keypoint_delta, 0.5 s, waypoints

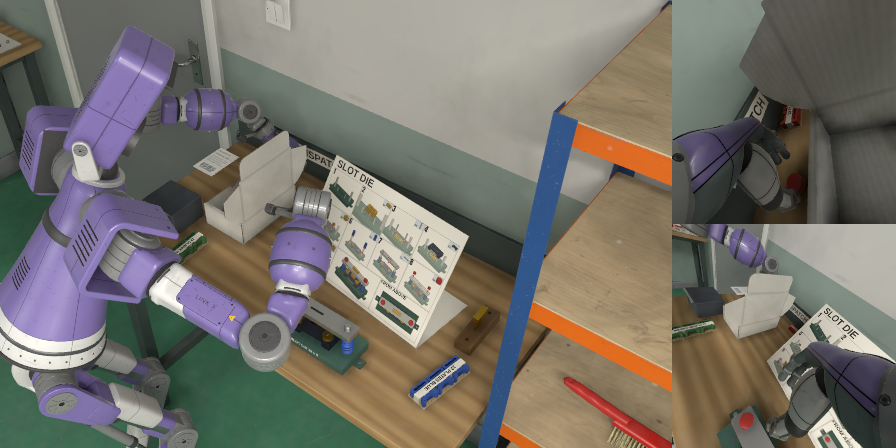R -86 1169 1216, -19 98 -9, 17 13 98, 52, tips 15 13 125, 24 80 126, 6 81 125, -10 40 66. L -154 1353 1727, 0 100 0, -99 0 15, 44, tips 15 -17 125, 24 -76 126, 6 -77 125, -10 -41 66. Base. Camera 1398, 0 67 74, 100 1 0

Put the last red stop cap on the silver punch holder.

R500500500500500496501501504t501499499i500500500m500500500r500500500 L499525502520499498480499504t500490500i500512500m500510500r500500499 B500500500
